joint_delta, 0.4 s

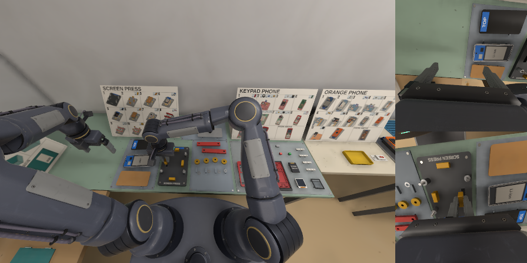R joints -23 68 50 87 -58 76 -88, 335 171 69, -1 -1 -100, 0 100 -1, 11. L joints 18 6 -17 103 -17 61 -28, 335 456 143, 0 0 -100, 0 -100 0, 110. Torso joints 482. Base. Camera 48 5 665, 62 2 -79, 3 -100 0

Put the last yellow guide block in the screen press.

R493527481491482478498489 L500500500500500500500500 B500500500
